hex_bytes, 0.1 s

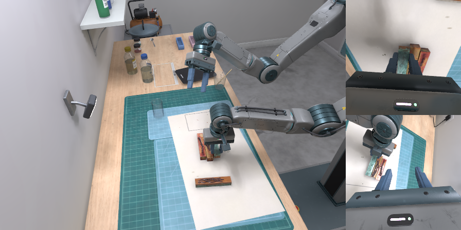R 51 524 748, -20 70 -68, -78 -53 -32, 55. L 121 763 640, -1 99 11, -100 0 -4, 25. Camera 1714, -5 66 75, 100 7 0

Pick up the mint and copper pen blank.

8008008008008008008037FB82971A7AA7E47EDFFF
